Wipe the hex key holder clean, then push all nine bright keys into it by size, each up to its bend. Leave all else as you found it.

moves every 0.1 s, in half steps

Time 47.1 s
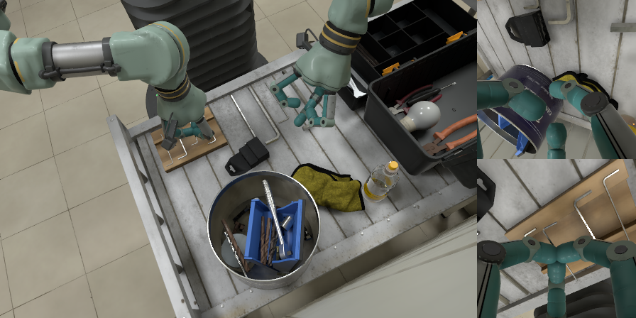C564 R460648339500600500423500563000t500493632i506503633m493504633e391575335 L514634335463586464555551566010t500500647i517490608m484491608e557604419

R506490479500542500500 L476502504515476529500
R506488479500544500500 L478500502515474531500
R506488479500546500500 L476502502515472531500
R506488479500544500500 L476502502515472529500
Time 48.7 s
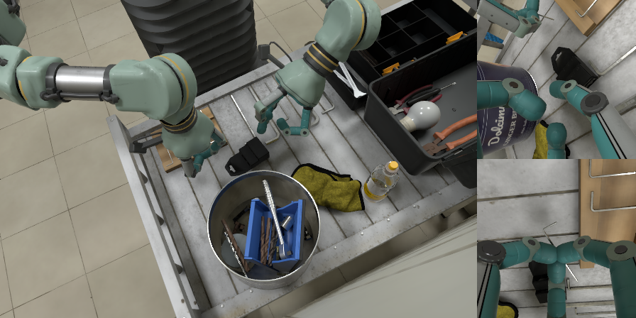C564 R465647323501600501520499598000t500493632i506503633m493504633e395581336 L496641334435563458474533591010t500500647i517490608m484491608e540630425

R508510481500542498500 L483560492
R511514487500536500500 L487552495
R518524498500526500500 L492540499
R523530508500514500500 L496528504
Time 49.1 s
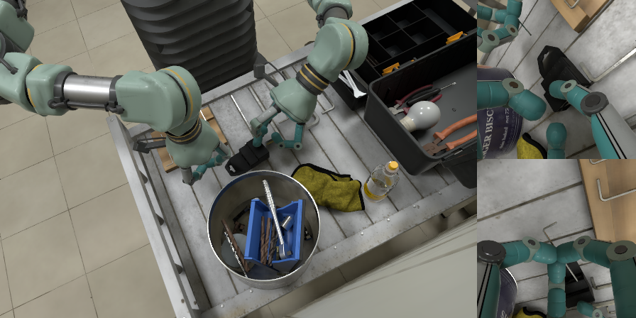C564 R467650320502600501542498591000t500493632i506503633m493504633e398584336 L494651333434563458474533591010t500499646i517490608m484491608e536634426

R521528512 L498518504
R517522510 L500518504
R511512505 Lt500505503
L502516502t500507504
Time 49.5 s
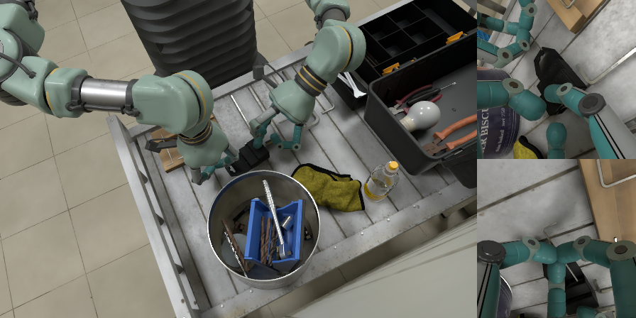C564 R470654322502600501544498590000t500493632i506503633m493504633e401587337 L493652333434562457474534590014t500494643i517490608m484491608e535634426

Lt500508505
Lt500509506
Lt500510506
R502498502 Lt500512507
R515500509 Lt500513507
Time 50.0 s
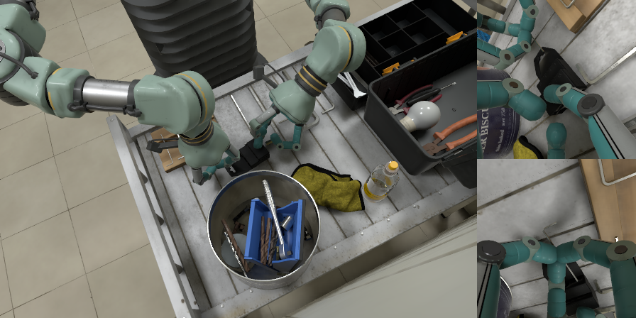C564 R470655322502600501544498590000t500493632i506503633m493504633e401587337 L493652333434562457474534590014t500494643i517490608m484491608e535634426

R528502515502498500500 Lt500514508
R532504519 Lt500515508
R528504517 Lt500516508
R519502512 Lt500516508
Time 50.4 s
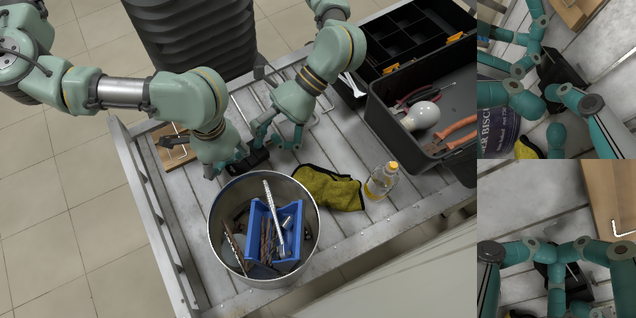C564 R475656325502600502543498590000t500493632i506503633m493504633e406588337 L494652333434562457474534590013t500495644i517490608m484491608e535634426

R513500507 Lt500517508
Lt500518508
Lt500519509
R500498502 Lt500520509
Lt500520509
Lt500521509
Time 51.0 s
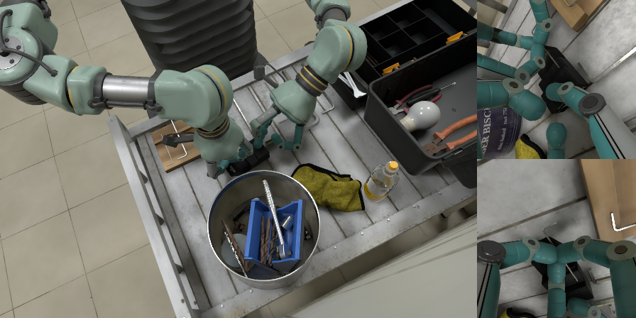C564 R477656325502600502543498590000t500493632i506503633m493504633e407588338 L494651333434562457473535590012t500497645i517490608m484491608e535634426

Lt500522509
R500498504 Lt500522509
R503500506 Lt500523510
R505500506
R507498505 Lt500524510
R504498504
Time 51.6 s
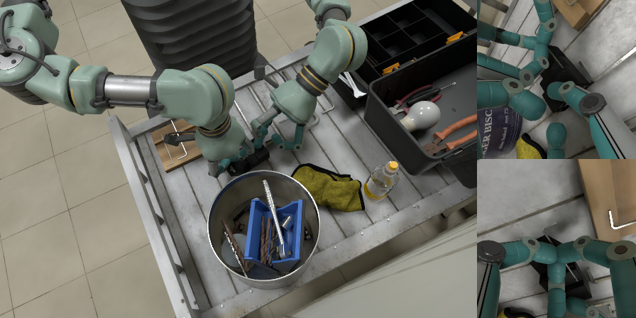C564 R477656326502600502543498590000t500493632i506503633m493504633e408589338 L494651333434562457473535590011t500498646i517490608m484491608e535634426

R504498504 Lt500524509
R504498504 Lt500525509
R504498504
Lt500525510
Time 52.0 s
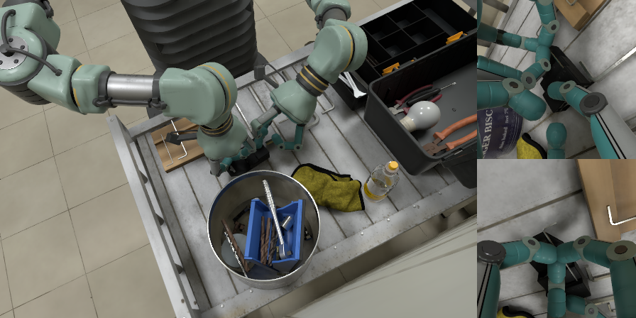C564 R478656327502600502543498590000t500493632i506503633m493504633e408589338 L494651333434562456473535590011t500498646i517490608m484491608e535634426

Lt500525510
Lt500526510
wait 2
R504498504 Lt500526510
R509498505 Lt500527510
R511498509
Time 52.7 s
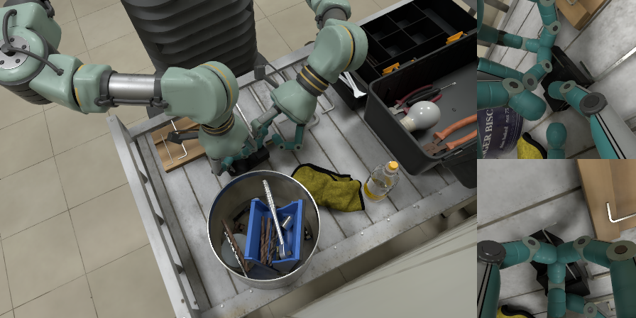C564 R479656327502600502543498590000t500493632i506503633m493504633e409589338 L494651333434562456473535590011t500499646i517490608m484491608e535634426

R511498509
Rt500500499i498499498m502498498
Rt500495500i503502499m497502499
R502498502500498500500t500491501i507505500m493504500 Lt500527509
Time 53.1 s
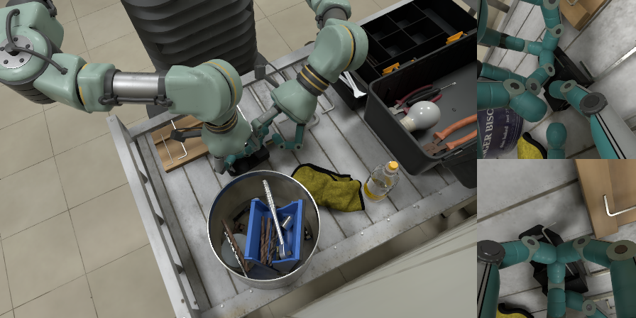C564 R480656328502600502544497590000t500492632i507503632m493504632e410589338 L494651333434561456473535590009t500500647i516491607m484491608e535634426

R502498502t500492501i508505500m493505500 Li501500501
Ri505503501m493505501 Li501500502
Rm495504501 Lt500525509
Rm496503501
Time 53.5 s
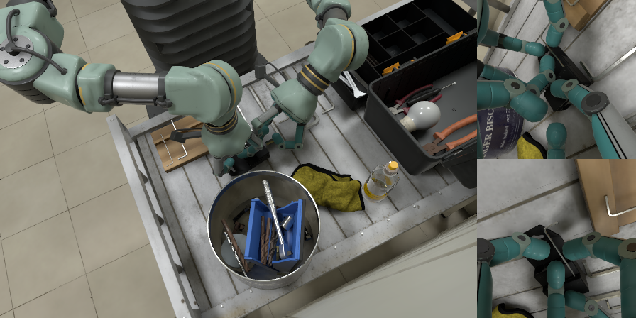C564 R480656328502600502543497590016t500484633i514508633m486507632e410589338 L494651333434561456473535590010t500501647i516491607m484491608e535634426

R502496504
R502490504m497503501 Lt500524508i501499502
R502482504 Lt500523508
R496470500502500496500 Li501498503
R490464497503500492500 Lt500522508
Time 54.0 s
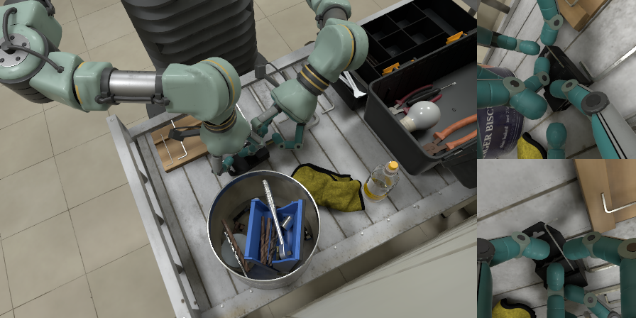C564 R480653327503600503544496590018t500484633i514508633m483508633e410588338 L494651333434561456473535590010t500501647i518491609m484491608e535634426

R477466488510502483500m500502501
R464474482516504476500m501502501
R455484474519506472500m502501500 Lt500522509i499499500
R453488475519508472500m502499499 Li499500498
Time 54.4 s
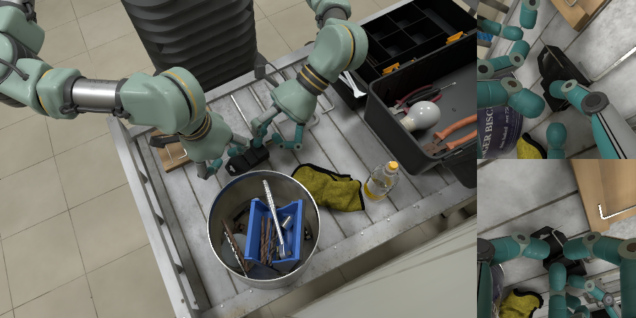C564 R474649325517598512545482588018t500484633i514508633m484510633e399589337 L494651333434561457473535590011t500500647i517489610m484491608e535634426

R462490478516506476500m502498499 Li499501498
R472494485510504483500
R485496491505502489500 Lt500522508
hold
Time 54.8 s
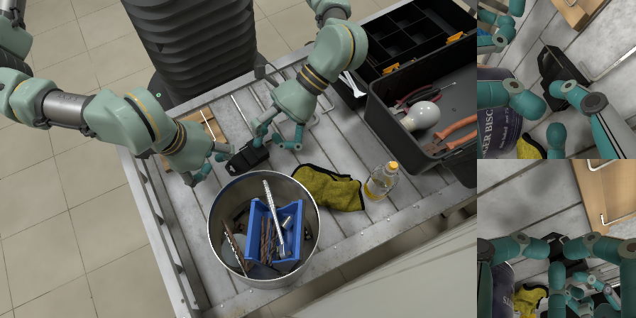C564 R470648322527595517544472585017t500484633i514508633m486509633e389592338 L494651333434562457473535590010t500500647i516490609m484491608e535634426

hold
Lt500521508
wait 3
R500500500
Lt500520508
R502500500
hold
hold
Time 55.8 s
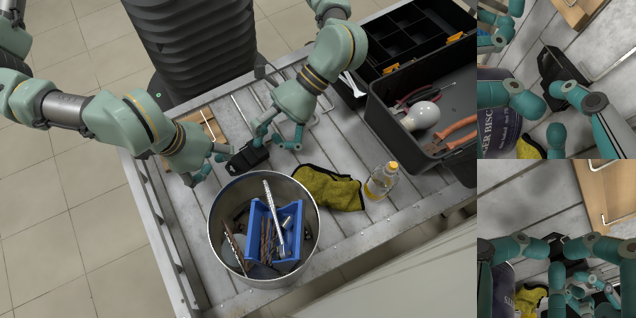C564 R470648322527595517544472585016t500484633i514508633m486509633e389592338 L494651333434562457473535590010t500500646i516490609m484491608e535634426

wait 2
Rt500504504i498499503m503498502
Rt500523506i500502514m501499514
Rt500538502i502505520m499499520 Lt500519508
Rt500542494i503506518m498500518
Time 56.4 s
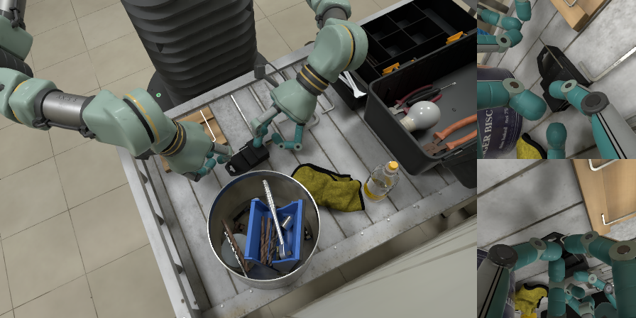C564 R470648322527595517544472585011t500505640i516511647m485509647e389592338 L494651333434562457473535590010t500500646i516490609m484491608e535634426

Rt500528491i496501508
Rt500512493i495499501m503498502
Rt500505496i495498499m502498500
Rt500498502i497497497m503498497
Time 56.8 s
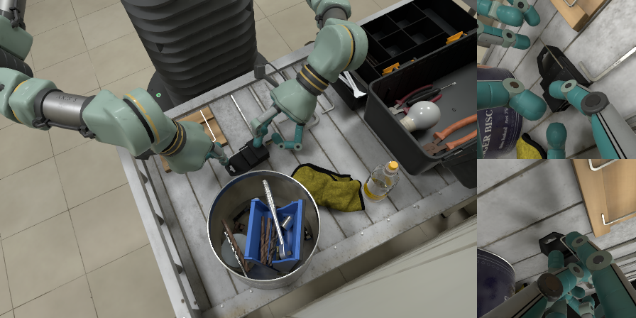C564 R470648322527595517544472585029t500532631i513512655m485508655e389592338 L494651333434562457473535590010t500500646i516490609m484491608e535634426

Rt500487509i497496486m507497486
Rt500475514i500496468m501500466
Rt500475512i507500460m495504461
Ri508503469m491506471 Lt500518508
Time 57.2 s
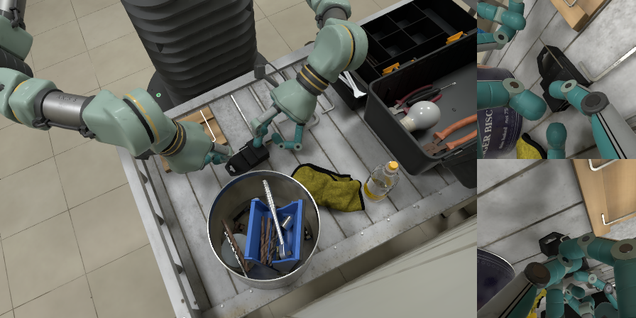C564 R470648322527595517544472585015t500518639i513505628m487504628e389592338 L494651333434562457473535590010t500500646i516490609m484491608e535634426

Rt500486506i503504481m498505481
Rt500492503i503503497m497503493
Rt500495501i501501498m498501496
R500502502
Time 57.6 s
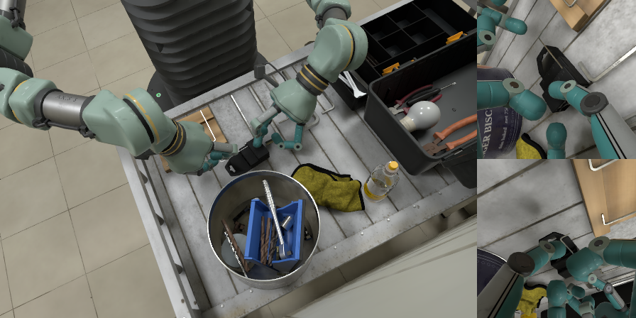C564 R470648322527595517544472585010t500501647i516510611m484509609e389592338 L494651333434562457473535590010t500499646i516490609m484491608e535634426

R500510502502500500500
R500522504
R500528504
R500530504
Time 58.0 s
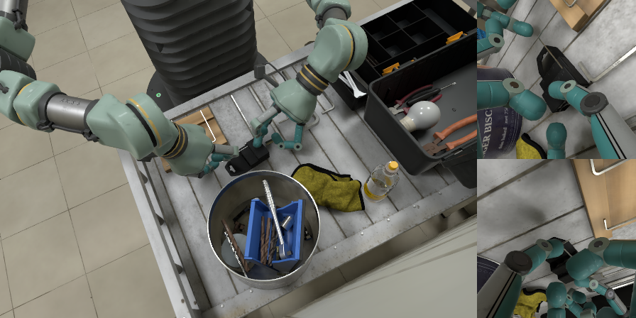C564 R470651322527594518544471585009t500500647i516509609m483509608e389594338 L494651333434562457473535590010t500499646i516490609m484491608e535634426

R502520504502504500500
R505510506504510502500
R511502507510520501500 Lt500519508
R515498509514528501500
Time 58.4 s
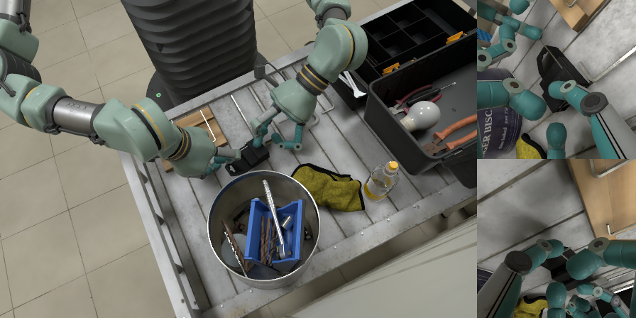C564 R471654323528594519549469581009t500500647i516509609m483509608e390596339 L494651333434562457473535590010t500499646i516490609m484491608e535634426

R517498512516534500500
R520498514516536502500
R520500514516538502500t500501500
R520500514518538502500
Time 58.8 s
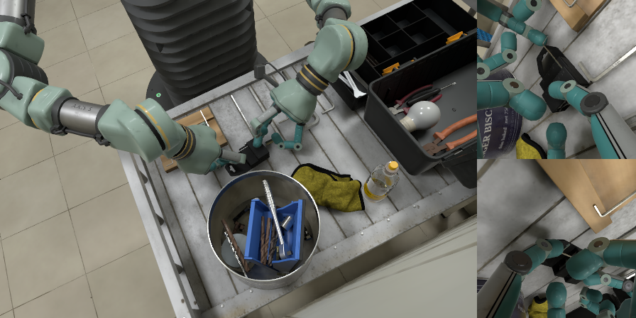C564 R475654325531592522565462566010t500499647i516509609m483509608e392598340 L494651333434562457473535590010t500499646i516490609m484491608e535634426

R519500512518538500500 Lt500520509
R519498512516534500500
R515500511512528501500
R509500509508518501500 Lt500520508
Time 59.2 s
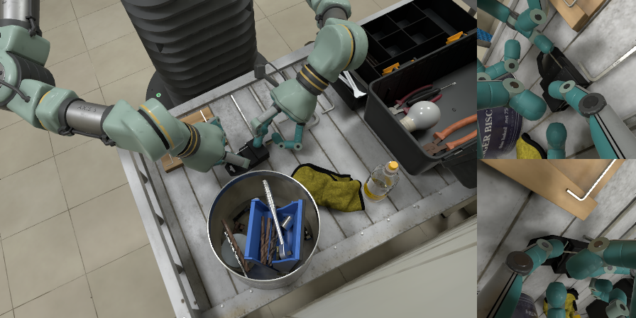C564 R478654327536590524578457546009t500500647i516509609m483509608e392601341 L494651333434562457473535590010t500499647i516490609m484491608e535634426

R497506508502504500500t500501499 Lt500521508
R491512509498494500500
R495510513500498500500
R507506513502506500500t500499500
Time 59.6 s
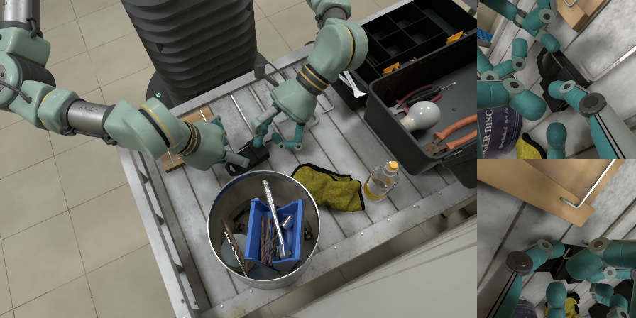C564 R477656329536590524578457545010t500501646i516509609m483509608e391603341 L494651333434562457473535590010t500499647i516490609m484491608e535634426

R509496513504508500500
R505490510 Lt500521508
R501484506
R496486500500500500500
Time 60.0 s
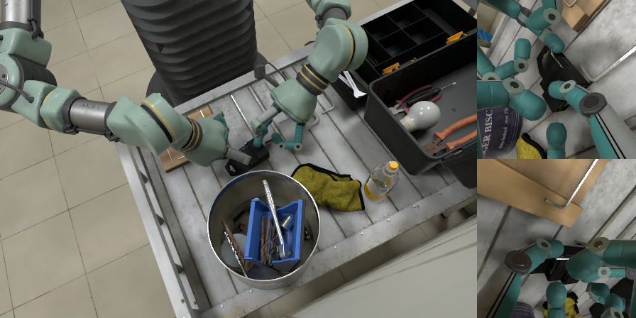C564 R479655331537590525580456542009t500500646i516509609m483509608e391603342 L494651333434562457473535590010t500499647i516490609m484491608e535634426

R489490495496492500500 L496522504
R483496488492482499500
R486492483492482499500 Lt500521508
R496486482
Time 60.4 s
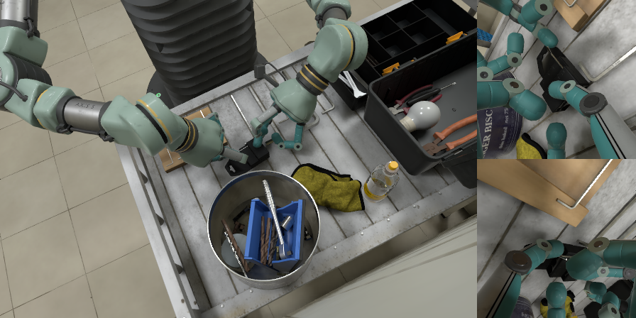C564 R476654329535590524576457549009t500500646i516509609m483509608e390601341 L494651333434562457473535590010t500499646i516490609m484491608e535634426

R507488493502506500500
R514492503508518501500
R517498510508518501500
R519498512
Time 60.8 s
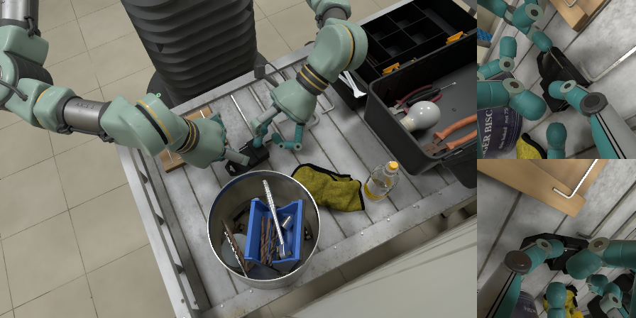C564 R478652329536590524579456543009t500500646i516509609m483509608e392601341 L494651333434562457473535590010t500499646i516490609m484491608e535634426

R522498514
R526498517
R526498517t500501500
R524498516
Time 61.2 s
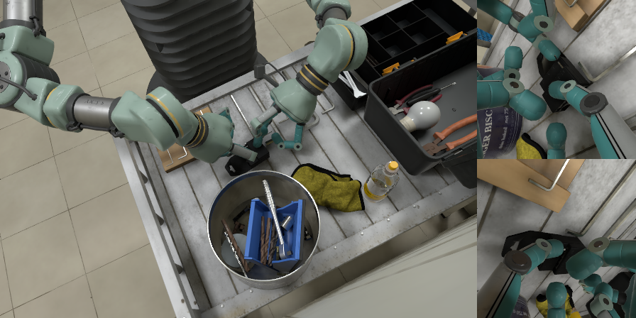C564 R482652331537590524580456542010t500499646i516509609m483509608e395602341 L494651333434562457473535590010t500499646i516490609m484491608e535634426

R519498512 Lt500522508
R515500511t500501500
hold
Lt500521508
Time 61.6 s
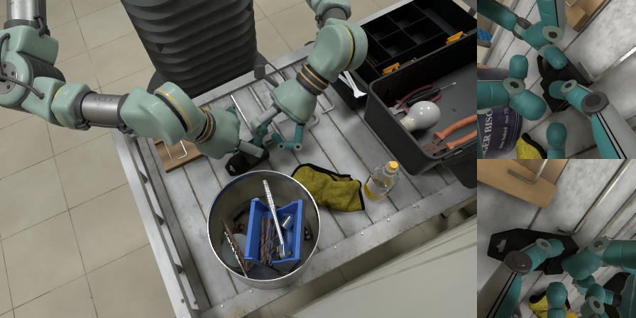C564 R485652333537590524580456541010t500499647i516509609m483509608e397602341 L494651333434562457473535590010t500500646i516490609m484491608e535634426

hold
hold
R498496500t500503499
R494494497500498500500 Lt500520508
R487490491496494502500
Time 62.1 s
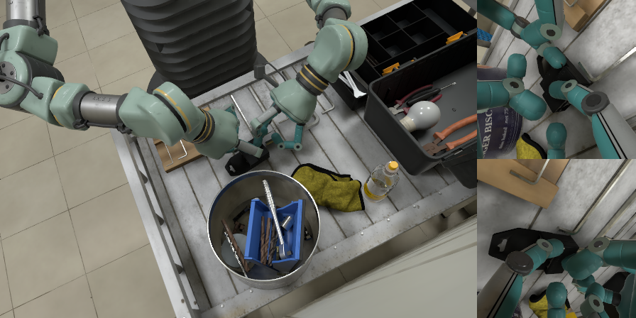C564 R484652333537590524579456542009t500500647i516509609m483509608e397602341 L494651333434562457473535590010t500500646i516490609m484491608e535634426

R480486486493488507500
R476482480487480511500
R474480479483472514500t500499500
R475478476482468516500
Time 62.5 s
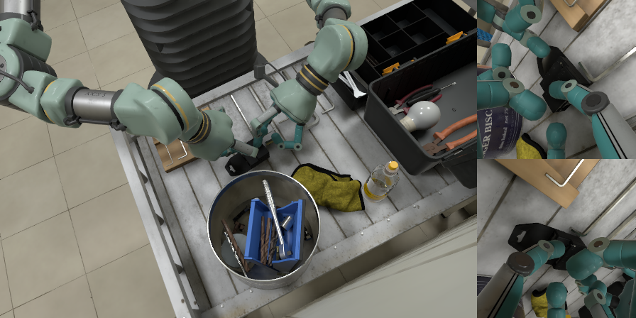C564 R480649329528594521576465555010t500501647i516509609m483509608e397596339 L494651333434562457473535590010t500500646i516490609m484491608e535634426

R476478478482466518500
R478478478480466518500
R478478478480466516500 Lt500519508
R478478478480468516500
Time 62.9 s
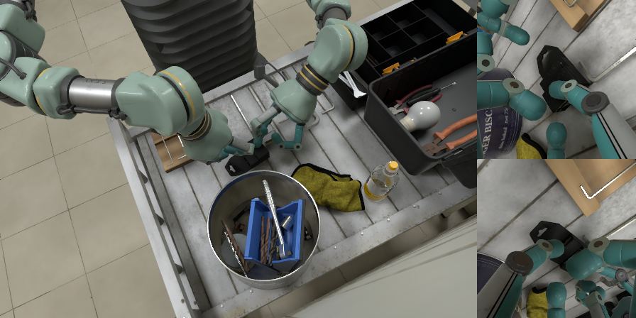C564 R476646325515598514565480573009t500500647i516509609m483509608e400588337 L494651333434562457473535590010t500500646i516490609m484491608e535634426

R476480478482468516500
R476480478482468516500
R478482480482468516500
R482484486485474514500
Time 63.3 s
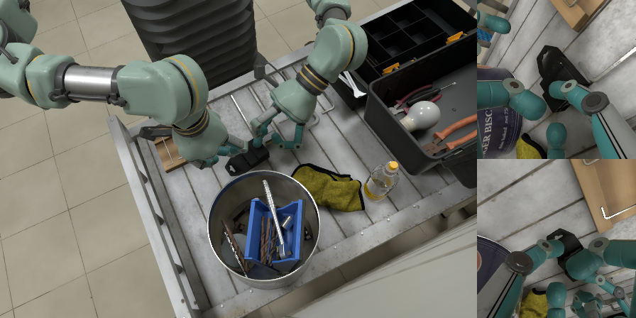C564 R471642321503600504551495586009t500500647i516509609m483509608e401580336 L494651333434562457473535590010t500500646i516490609m484491608e535634426

R489488491489482509500
R493492495
R498496496496496502500
hold
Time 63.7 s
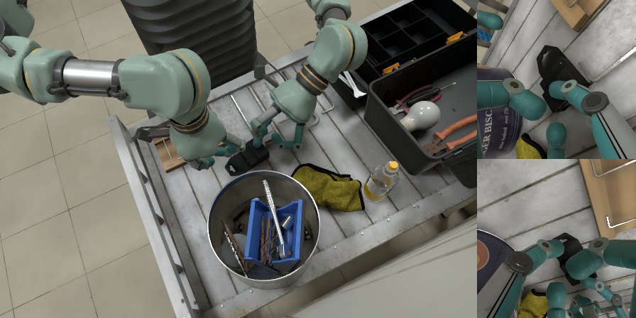C564 R470641319500600500546500589009t500500647i516509609m483509608e402577336 L494651333434562457473535590010t500500646i516490609m484491608e535634426

hold
Lt500518509
Rt500499500m500500501
Rt500488505i503502511m497502512
Rt500461508i518510530m483510531 Lt500520508
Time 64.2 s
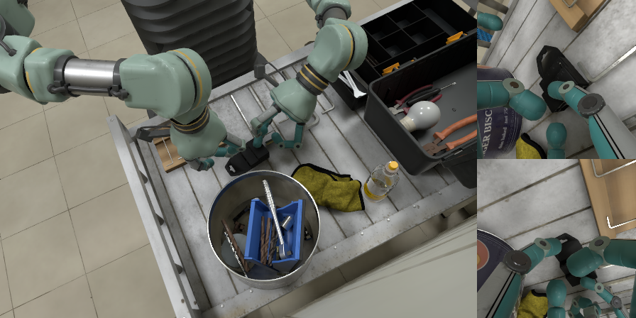C564 R470641319500600500545500589016t500493650i518510615m482510615e402577336 L494651333434562457473535590011t500498647i516490609m484491608e535634426

Rt500439505i540523537m460523537
Rt500436496i548528525m452528525 Lt500521508
Rt500457493i534520509m466520509
Rt500477493i519511499m481511499 Lt500522508
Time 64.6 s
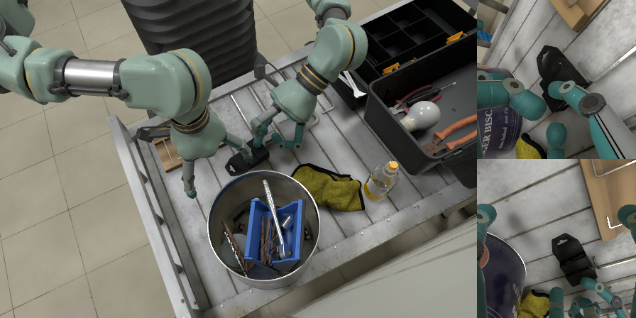C564 R470641319500600500545500589136t500424649i565538648m434538648e402577336 L494651333434562457473535590010t500499647i516490609m484491608e535634426

hold
Ri504502499
R498498502t500504499i497498499m503498499 Lt500521508
R496498502500494500500t500513500i490494500m510494500
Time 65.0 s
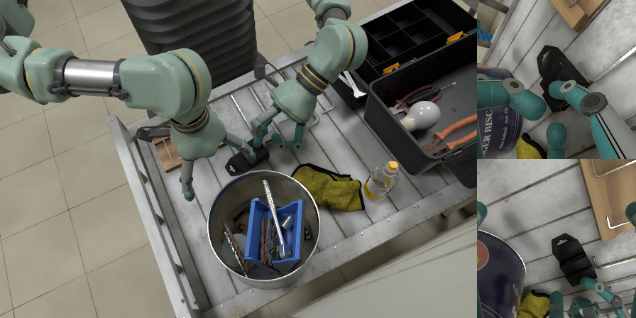C564 R470641319500600500545500589141t500421647i568539647m432539647e402577336 L494651333434562457473535590010t500499646i516490609m484491608e535634426

R492498505502486502500t500513500i490494500m510494500
R485500510502474502500t500510500i490494500m510494500
R479500512502466504500t500506500i491494500m509495500
R475500515500460504500t500504500i490494500m509495500
